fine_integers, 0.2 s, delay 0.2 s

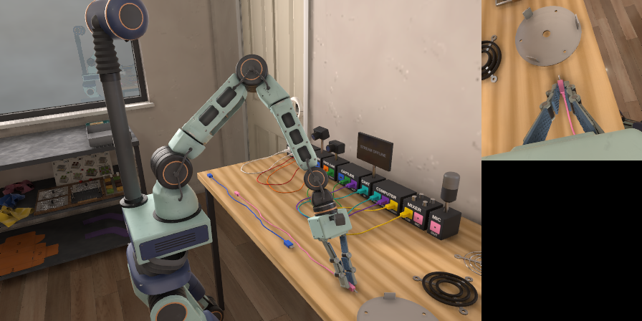R 381 -371 24, 2 -50 -87, -100 -4 0, 13. Base. Camera -168 -969 685, 37 85 -36, 91 -42 -6
38105,-37105,2367,19672,-18925,5278,1293,0,0,0

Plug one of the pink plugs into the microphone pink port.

38114,-37109,2251,19727,-18992,5270,22,11,8,0
